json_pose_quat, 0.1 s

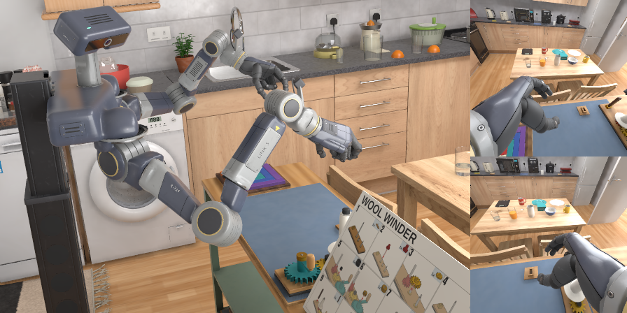R 618 -317 278, 25 50 -83, 90 -45 1, 50, tips 15 14 125, 24 79 125, 6 79 126, -10 40 66, -21 39 60. L 590 38 359, 9 -65 -76, -99 -14 0, 50, tips 15 -15 124, 24 -79 125, 6 -80 125, -10 -40 66, -22 -39 59. Base. Camera 25 -1522 782, 25 90 -35, 95 -29 -7
{"right": {"position": [0.618, -0.317, 0.278], "rotation": [0.151, -0.813, -0.504, -0.249], "gripper": 0.050, "thumb": [0.015, 0.014, 0.125], "index": [0.024, 0.079, 0.125], "middle": [0.006, 0.079, 0.126], "ring": [-0.010, 0.040, 0.066], "little": [-0.021, 0.039, 0.060]}, "left": {"position": [0.590, 0.038, 0.359], "rotation": [0.228, 0.707, -0.616, 0.262], "gripper": 0.050, "thumb": [0.015, -0.015, 0.124], "index": [0.024, -0.079, 0.125], "middle": [0.006, -0.080, 0.125], "ring": [-0.010, -0.040, 0.066], "little": [-0.022, -0.039, 0.059]}, "base": [0.000, 0.000, 0.000]}

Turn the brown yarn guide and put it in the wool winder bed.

{"right": {"position": [0.598, -0.279, 0.283], "rotation": [0.164, -0.819, -0.467, -0.291], "index": [0.023, 0.080, 0.125]}, "left": {"position": [0.590, 0.038, 0.358], "rotation": [0.228, 0.707, -0.616, 0.263], "little": [-0.021, -0.039, 0.059]}}
